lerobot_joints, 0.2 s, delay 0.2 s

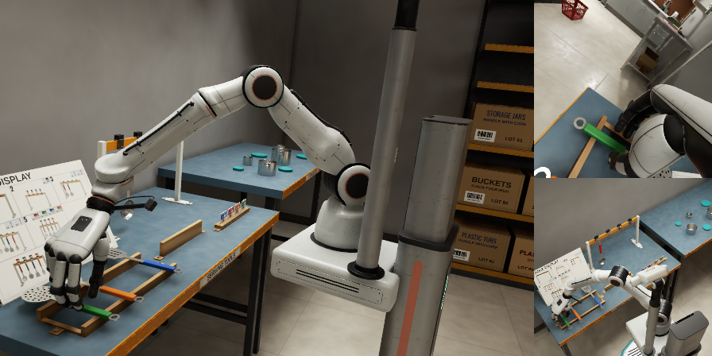R joints -42 44 87 -116 -47 97, 472 534 62, 0 0 -100, -16 99 0, 34, tips 22 38 176, 33 94 178, 9 93 178, -14 57 94, -30 55 85. Torso joints 502. Base. Camera -292 1181 595, 44 -87 -23, -87 -47 10
{"j1.pos": -41.7, "j2.pos": 43.5, "j3.pos": 87.1, "j4.pos": -116.0, "j5.pos": -46.8, "j6.pos": 96.6, "grip.pos": 25, "thumb_x.pos": 21.9, "thumb_y.pos": 38.3, "thumb_z.pos": 176.4, "index_x.pos": 33.2, "index_y.pos": 94.0, "index_z.pos": 178.0, "middle_x.pos": 8.9, "middle_y.pos": 93.1, "middle_z.pos": 178.3, "ring_x.pos": -14.1, "ring_y.pos": 57.1, "ring_z.pos": 93.8, "little_x.pos": -30.1, "little_y.pos": 55.4, "little_z.pos": 84.6, "t1.pos": 501.6, "forward.pos": 0.0, "left.pos": 0.0, "turn_left.pos": 0.0}

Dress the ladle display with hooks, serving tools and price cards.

{"j1.pos": -41.8, "j2.pos": 45.5, "j3.pos": 86.9, "j4.pos": -114.7, "j5.pos": -45.5, "j6.pos": 94.2, "grip.pos": 15, "thumb_x.pos": 21.0, "thumb_y.pos": 44.2, "thumb_z.pos": 176.4, "index_x.pos": 33.2, "index_y.pos": 86.9, "index_z.pos": 178.0, "middle_x.pos": 8.9, "middle_y.pos": 83.5, "middle_z.pos": 177.8, "ring_x.pos": -14.1, "ring_y.pos": 57.1, "ring_z.pos": 93.8, "little_x.pos": -29.8, "little_y.pos": 55.4, "little_z.pos": 84.7, "t1.pos": 501.6, "forward.pos": 0.2, "left.pos": -0.1, "turn_left.pos": 0.0}
